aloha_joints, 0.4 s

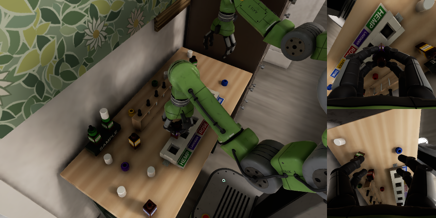R joints 20 -29 83 50 131 133 -57, 438 -327 158, -1 0 -100, -98 19 1, 76, tips 18 -46 147, 18 46 146, -18 46 146, -18 -46 146. L joints -17 -20 38 92 123 143 3, 397 102 98, 0 1 -100, 74 68 1, 8, tips 19 12 145, 18 -12 145, -18 -11 145, -18 11 145. Torso joints 817. Base. Camera 208 511 763, 32 -53 -78, -84 -54 2
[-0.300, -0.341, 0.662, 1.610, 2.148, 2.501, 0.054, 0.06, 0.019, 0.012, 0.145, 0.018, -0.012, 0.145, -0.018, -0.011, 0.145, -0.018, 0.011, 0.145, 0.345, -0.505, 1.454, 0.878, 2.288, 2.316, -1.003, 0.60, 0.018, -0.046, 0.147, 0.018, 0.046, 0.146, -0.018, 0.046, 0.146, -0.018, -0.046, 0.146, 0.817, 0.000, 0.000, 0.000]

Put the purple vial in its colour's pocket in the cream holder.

[-0.407, -0.332, 0.615, 1.644, 2.164, 2.491, 0.223, 0.00, 0.019, 0.002, 0.141, 0.018, 0.004, 0.138, -0.018, 0.003, 0.138, -0.018, -0.004, 0.138, 0.345, -0.505, 1.454, 0.879, 2.289, 2.316, -1.003, 0.61, 0.018, -0.046, 0.147, 0.018, 0.046, 0.146, -0.018, 0.046, 0.146, -0.018, -0.046, 0.146, 0.817, 0.000, 0.000, 0.000]
